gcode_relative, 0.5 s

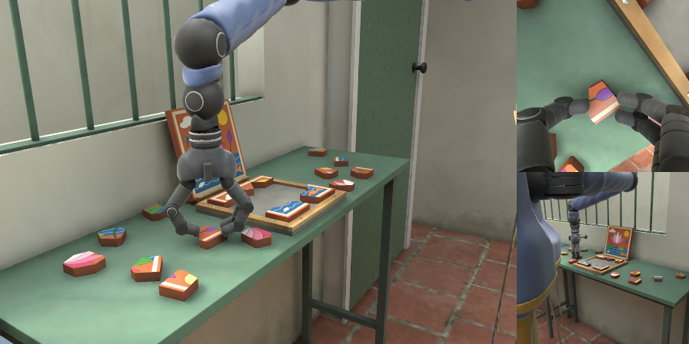R 785 -130 818, 0 0 -100, -100 -8 0, 39, tips 0 -31 159, 15 30 160, -15 30 160. Base. Camera 753 712 1189, -7 -96 -28, -100 8 -2

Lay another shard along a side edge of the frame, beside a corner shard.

G91 G1 X-3.0 Y-3.2 Z10.9 A0.2 B-0.4 C1.0 S24.1
M100 (thumb) 0.0 1.2 -0.6
M100 (middle) 0.0 -1.7 -0.1
